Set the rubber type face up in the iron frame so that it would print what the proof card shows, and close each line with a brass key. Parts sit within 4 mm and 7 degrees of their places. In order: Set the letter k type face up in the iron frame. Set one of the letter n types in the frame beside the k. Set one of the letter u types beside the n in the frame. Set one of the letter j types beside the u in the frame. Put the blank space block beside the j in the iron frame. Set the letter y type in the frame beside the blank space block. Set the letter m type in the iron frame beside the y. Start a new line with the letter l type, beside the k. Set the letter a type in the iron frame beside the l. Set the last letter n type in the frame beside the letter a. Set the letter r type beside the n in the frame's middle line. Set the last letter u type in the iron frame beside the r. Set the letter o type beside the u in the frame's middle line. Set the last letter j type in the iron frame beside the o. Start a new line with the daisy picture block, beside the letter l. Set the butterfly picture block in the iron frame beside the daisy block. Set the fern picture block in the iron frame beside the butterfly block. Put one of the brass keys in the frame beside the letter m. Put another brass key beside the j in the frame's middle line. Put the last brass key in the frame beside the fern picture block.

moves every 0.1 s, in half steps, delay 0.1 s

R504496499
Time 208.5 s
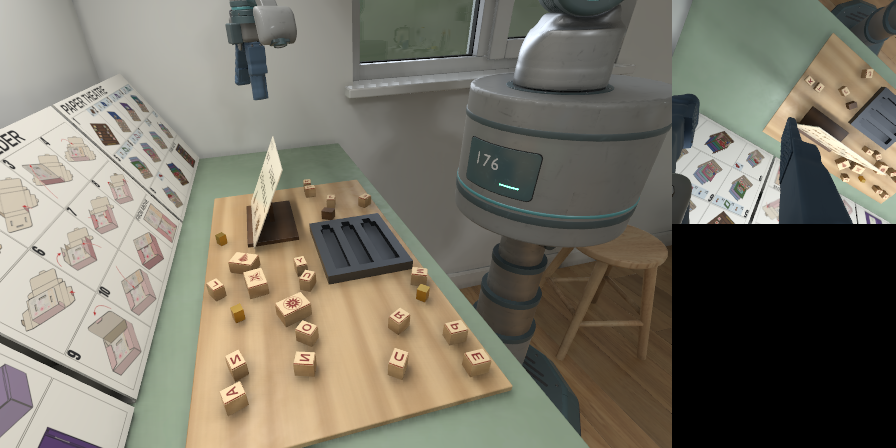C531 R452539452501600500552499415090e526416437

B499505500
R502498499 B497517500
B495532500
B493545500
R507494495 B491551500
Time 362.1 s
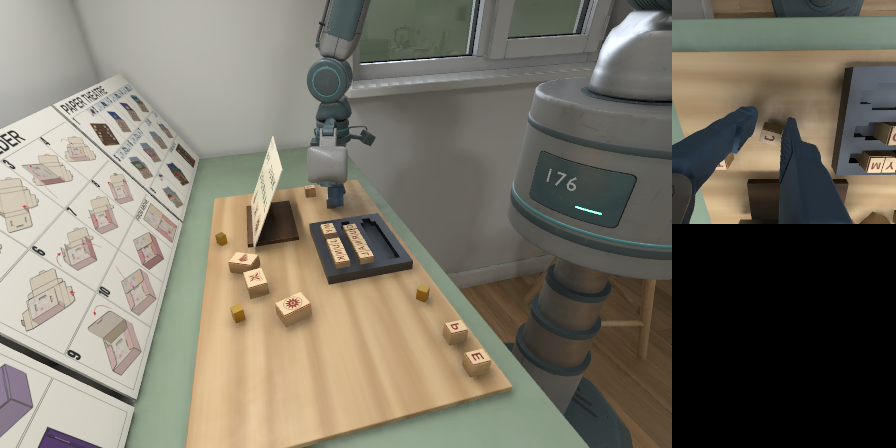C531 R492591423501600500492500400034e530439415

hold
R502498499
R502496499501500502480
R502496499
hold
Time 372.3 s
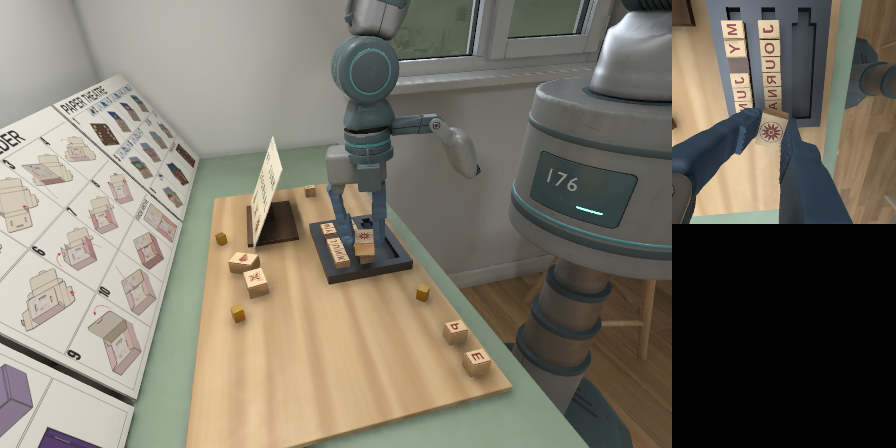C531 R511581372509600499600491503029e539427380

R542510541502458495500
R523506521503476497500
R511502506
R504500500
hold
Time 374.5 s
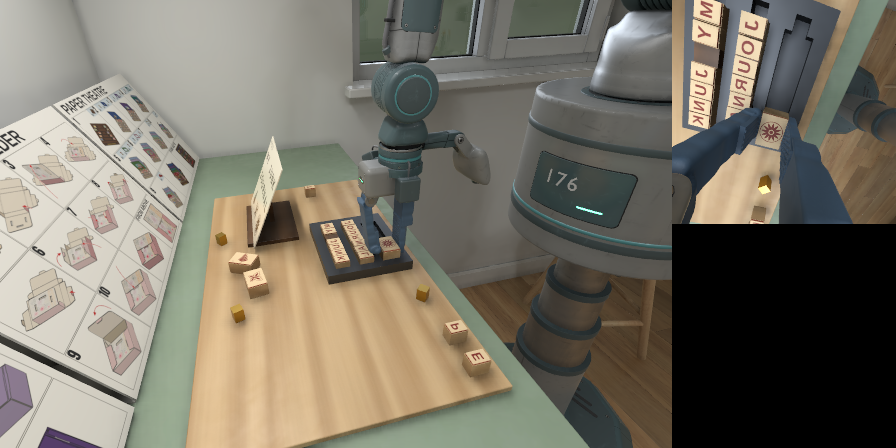C531 R517588376501600500597499523029e536430380

R504498499500498500510
R506498500500498500505
R506496500500500500500
R502498499
hold
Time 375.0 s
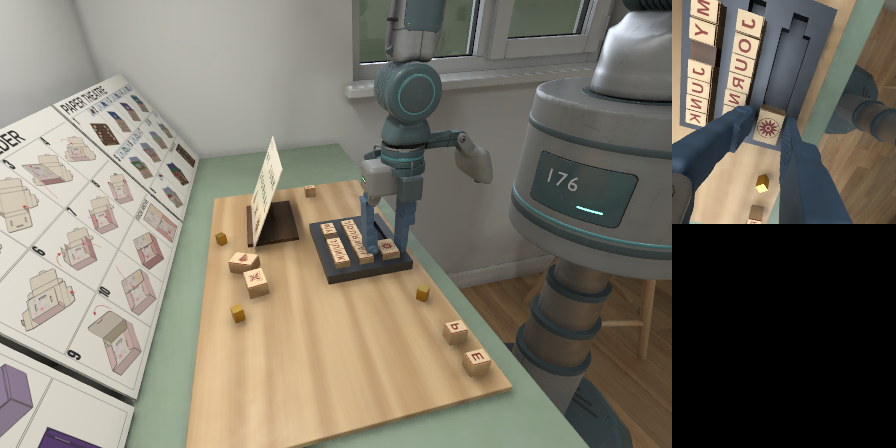C531 R518588376501600500597499523034e536430380

hold
hold
hold
hold
R499476498500504500500
R497456497501514502506
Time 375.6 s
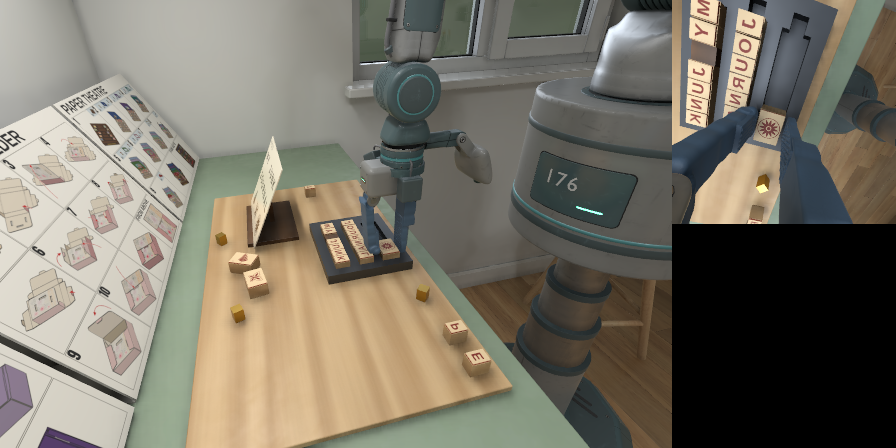C531 R518587376501600500598499522034e537429380

R480458493501542502500
R462474485500570500500
R442486480499586498500
R435490478498592501500
R433492477498594501500
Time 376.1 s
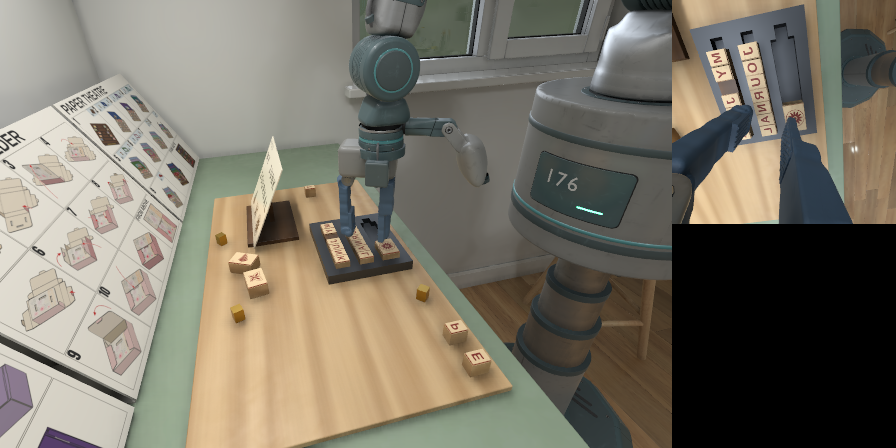C531 R506580372501600500591499459040e539426380

R431494478500594500500
R428496477500594500500
R428496475499592503500
R428498475499592503500
R428498475499594503500
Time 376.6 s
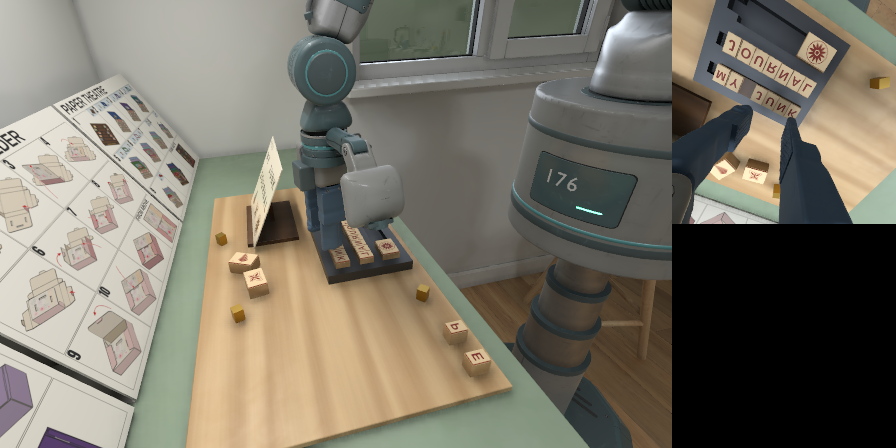C531 R486580366501600500526500403040e534434378

R428500475500594500500
R429500474500592500500
R430500476499592503500
R433500477500592504500
R438502480501590502500
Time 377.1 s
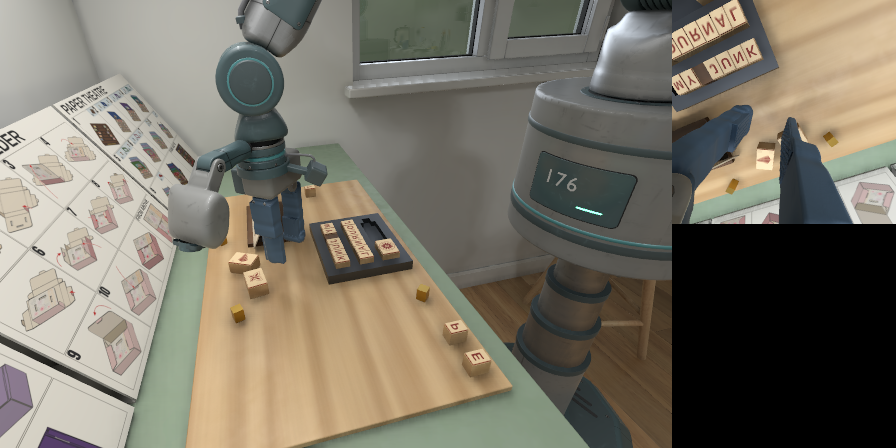C531 R466581359502600500441501419040e528446375

R446504483501582502500
R462504487499566503500
R477504492499546503500
R490502496501524502500
R497500499501508502500
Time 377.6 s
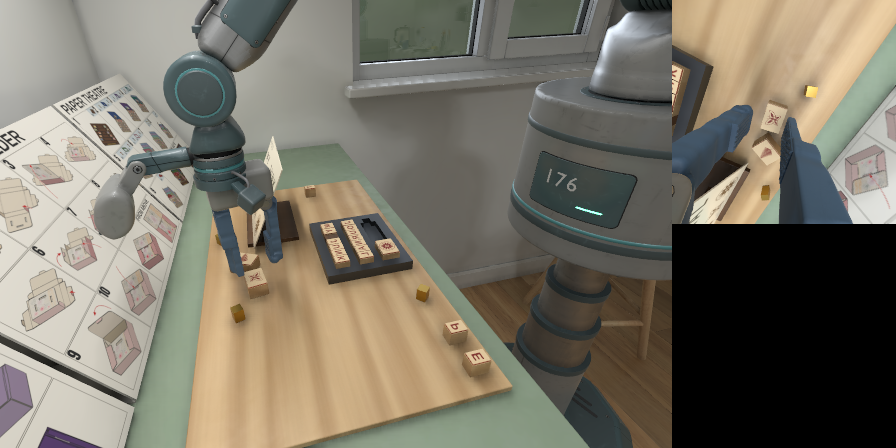C531 R456583356502600500408502461040e525454374

hold
hold
hold
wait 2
R503512497
R502526495500498500500
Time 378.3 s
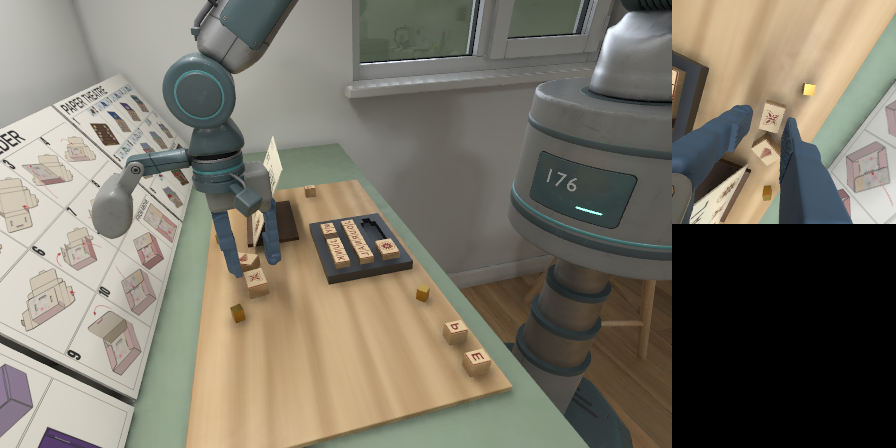C531 R456583356501600500408501461040e525455374

R503536497
R504534500
R508522503
R510510503
hold
